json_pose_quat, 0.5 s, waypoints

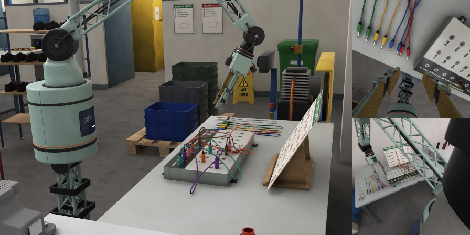R 684 264 168, -42 -18 -89, 37 -93 1, 66. Base. Camera 1190 -1621 633, -35 90 -26, 94 35 -4
{"arm": {"position": [0.684, 0.264, 0.168], "rotation": [0.048, 0.954, 0.183, -0.231], "gripper": 0.066}, "base": [0.000, 0.000, 0.000]}

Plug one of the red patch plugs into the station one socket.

{"arm": {"position": [0.691, 0.288, 0.092], "rotation": [0.066, 0.913, 0.172, -0.363]}}
